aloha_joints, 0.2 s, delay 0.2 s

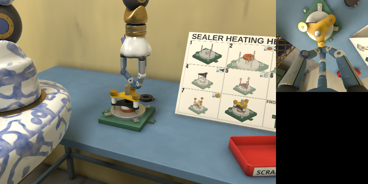R joints 21 21 -13 128 8 32 32, 354 -190 138, -1 0 -100, 30 -96 0, 0, tips 0 -5 147, 7 3 147, -4 5 147. Torso joints 584. Base. Camera -280 -458 404, 85 35 -39, 38 -92 0
[0.363, 0.364, -0.232, 2.241, 0.144, 0.553, 0.567, 0.00, 0.000, -0.005, 0.147, 0.007, 0.003, 0.147, -0.004, 0.005, 0.147, 0.584, 0.000, 0.000, 0.000]

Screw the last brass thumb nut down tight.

[0.561, 0.352, -0.013, 2.248, 0.005, 0.539, -0.227, 0.00, 0.000, -0.002, 0.145, 0.002, 0.002, 0.144, -0.001, 0.001, 0.144, 0.584, 0.000, 0.000, 0.000]
